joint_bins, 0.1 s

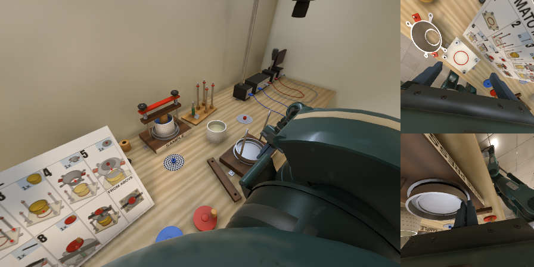R joints 101 123 -121 102 -70 72 -98, 197 -507 62, 17 46 -87, -94 34 0, 2. L joints 145 58 -124 125 -59 88 -92, 334 236 318, -1 0 -100, 50 -87 0, 110. Torso joints 491. Base. Head -45 42. Camera 88 -59 546, 52 -52 -67, -71 -71 0

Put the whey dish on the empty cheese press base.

128 128 127 128 128 127 129 1 128 128 128 128 128 128 128 255 128 128 128 128 128 128
